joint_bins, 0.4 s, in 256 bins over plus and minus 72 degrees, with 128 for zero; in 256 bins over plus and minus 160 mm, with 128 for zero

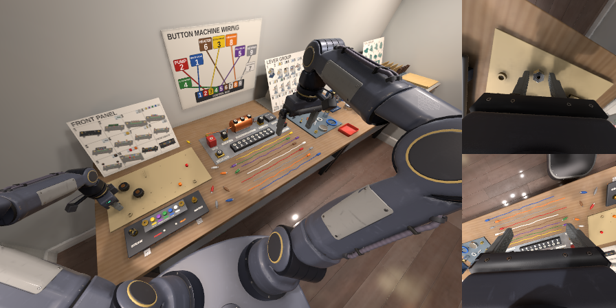R joints 25 2 19 82 -21 94 -8, 381 -366 355, 0 0 -100, 0 100 0, 110. L joints 38 40 23 92 -44 52 -47, 476 378 28, 0 0 -100, 83 56 0, 39. Torso joints 494. Base. Camera 47 -24 704, 62 -20 -75, -31 -95 0

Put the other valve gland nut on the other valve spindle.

128 128 128 128 128 128 128 255 128 128 128 128 128 128 128 1 128 128 128 128
